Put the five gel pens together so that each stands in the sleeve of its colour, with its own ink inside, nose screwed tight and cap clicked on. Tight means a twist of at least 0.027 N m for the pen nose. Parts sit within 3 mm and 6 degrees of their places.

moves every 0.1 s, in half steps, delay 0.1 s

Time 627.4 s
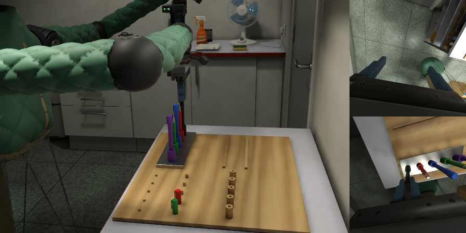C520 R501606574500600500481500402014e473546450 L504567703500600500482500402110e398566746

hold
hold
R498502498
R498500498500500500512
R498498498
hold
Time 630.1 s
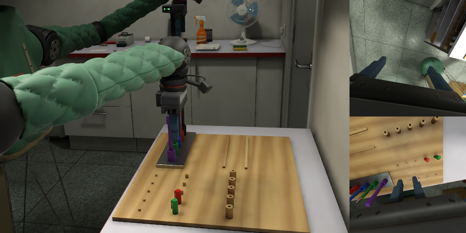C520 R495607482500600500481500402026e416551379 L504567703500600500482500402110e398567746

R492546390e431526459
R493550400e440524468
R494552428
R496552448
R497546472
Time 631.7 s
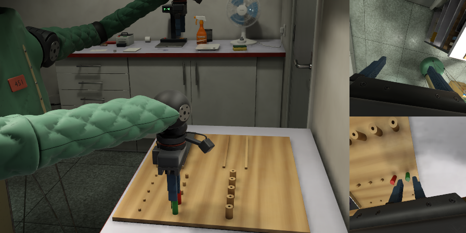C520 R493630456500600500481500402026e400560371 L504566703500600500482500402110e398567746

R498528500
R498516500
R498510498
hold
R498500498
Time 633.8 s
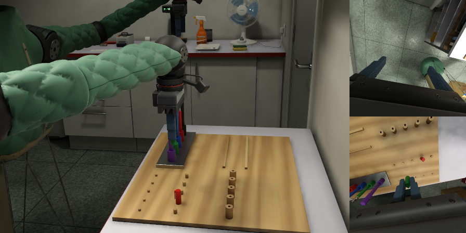C520 R493600492500600500480499402014e425546386 L504567703500600500482500402110e398567746

R496450633
R496454633e597470594
R497464621e584472590
R496476609e573478585
R496494593
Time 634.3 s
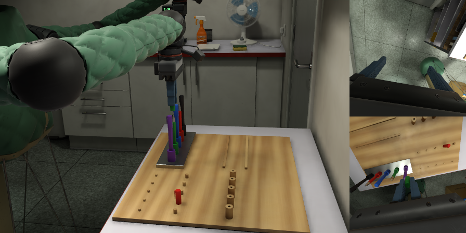C520 R493590527500600499481499402014e447538407 L504567703500600500482500402110e398567746

R495510571
R496526543
R498534518
R498528500
R496518496
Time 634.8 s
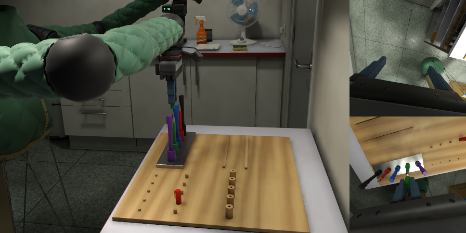C520 R493597535500600500480500402014e453540415 L504567703500600500482500402110e398566746

R496510498
R498504500
hold
hold
hold
R498510498
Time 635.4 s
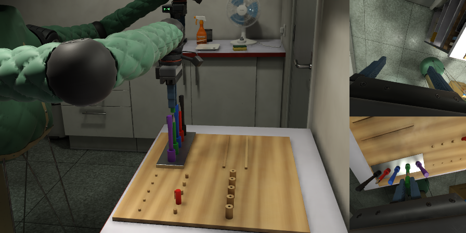C520 R493599535500600500481500402014e454541415 L504567703500600500482500402110e398567746

R498520498
R498524498
R500520498
R498518498
R498516498
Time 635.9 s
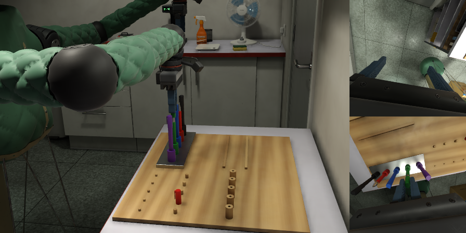C520 R493604535500600500481500402014e454545415 L504567703500600500482500402110e398567746

R498512498
R498510498
R498506498
R498506498
R498508498
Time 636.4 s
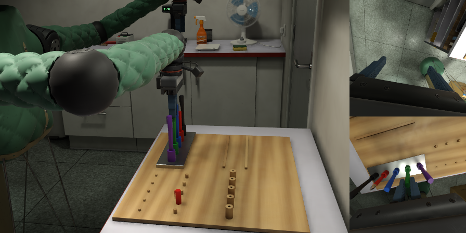C520 R493606535500600500481500402014e454546415 L503567703500600500482500402110e398566746

hold
hold
R498502498
R498498498500498500512
hold
hold
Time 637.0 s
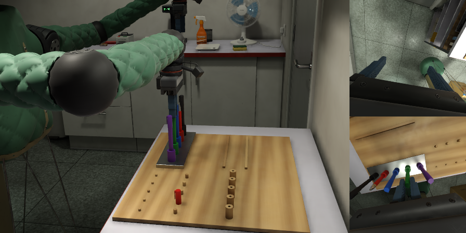C520 R493607535499600500481500402026e454546415 L504567703500600500482500402110e398566746

hold
hold
hold
hold
R498468498
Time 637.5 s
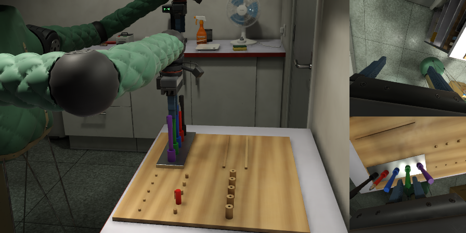C520 R493607535500600500481500402026e454546415 L504567703500600500482500402110e398567746

R499440492
R500432462e480468478
R498452426e458480450
R499482396
R502512383
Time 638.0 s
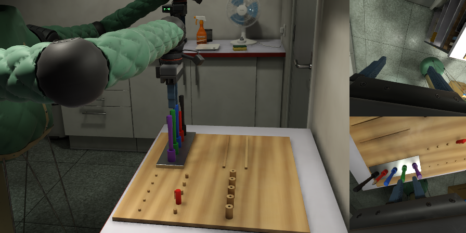C520 R493595526500600500481500402026e445541405 L504567703500600500482500402110e398567746

R503532381
R504536385
R502540385500500498500e429528433
R502542389e431528441
R502546383e430528445
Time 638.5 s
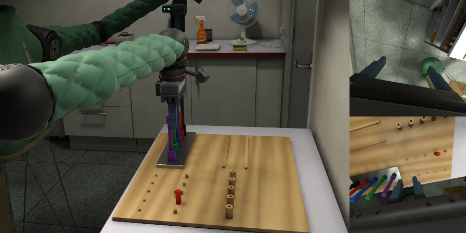C520 R494605493500600500481500402026e426548386 L504567703500600500482500402110e398567746

R502548389e437530454
R501550399e444532462
R501552413e452530469
R499552438e468524479
R500554458
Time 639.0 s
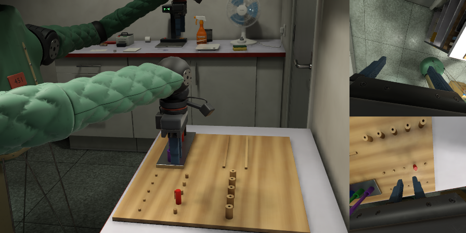C520 R495617471500600500481500402026e410555376 L504566703500600500482500402110e398566746

R500546478
R499538490
R498526496
R498516498
R498508498
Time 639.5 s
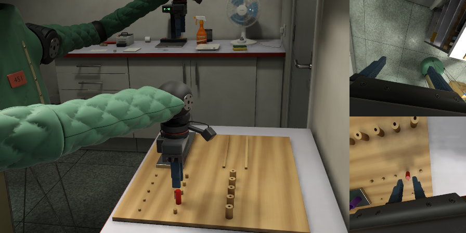C520 R495628467500600500481500402026e408559375 L504567703500600500482500402110e398566746

hold
hold
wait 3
R498512500
R496526500
R496534500
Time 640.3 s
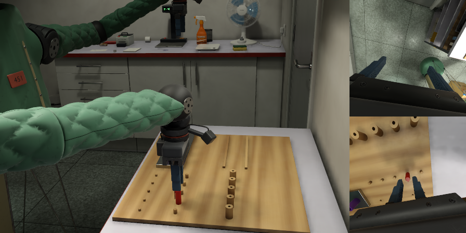C520 R495631467500600500481500402026e409560375 L504567703500600500482500402110e398566746

R498528498
R498518498
R498510498
hold
hold
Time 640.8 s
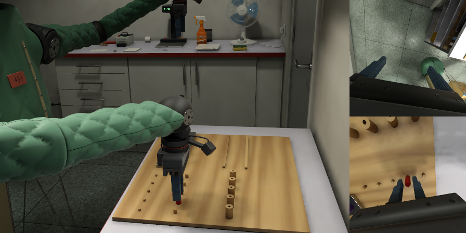C520 R495636467500600500481500402026e409563375 L504567703500600500482500402110e398566746

R498498498500500500474
hold
hold
hold
hold
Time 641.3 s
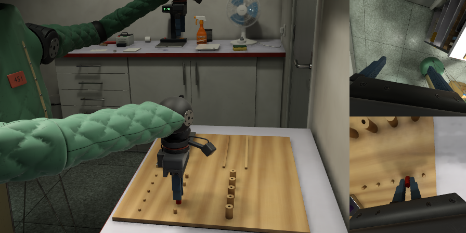C520 R495636467500600500481500402014e409563375 L504567703500600500482500402110e398566746

hold
R498466500
R498434504
R498404522e519462508
R498398542e534458518
R499398568e556456534
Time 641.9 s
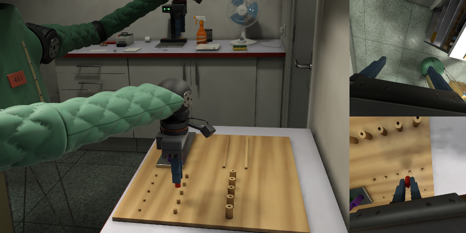C520 R495620471501600500481500402014e411556377 L503566703500600500482500402110e398566746

R499412587
R501426600
R502432608
R500444611e586472567
R498450617e589468577
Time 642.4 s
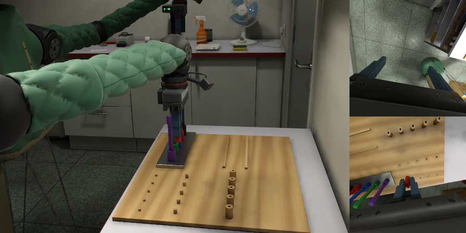C520 R496601497500600500481500402014e430547389 L504567703500600500482500402110e398566746

R499454619
R499460621
R501466619
R501470621
R499474623e578480606
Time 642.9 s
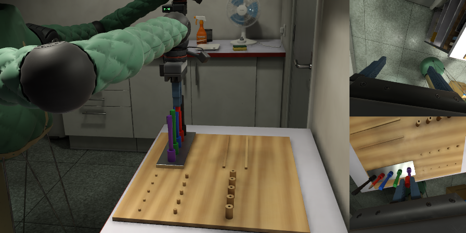C520 R497592528500600500481500402014e450540411 L504567703500600500482500402110e398566746

R501478621e572480609
R498486615
R499496601
R499512581
R499524562
